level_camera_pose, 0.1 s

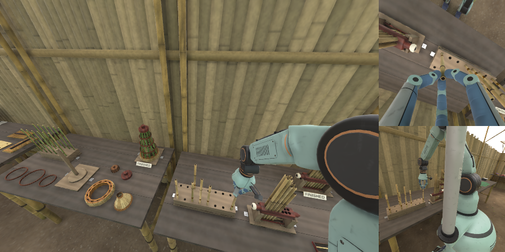R 237 604 332, 0 100 0, -97 0 24, 9, tips 0 -10 148, 13 7 148, -11 6 148. Base. Head 11 34. Camera 854, 0 56 83, 100 0 0
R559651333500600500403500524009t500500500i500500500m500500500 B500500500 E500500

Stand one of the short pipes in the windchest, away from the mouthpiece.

R559651333500600500403500524000t500508495i490494494m511494493
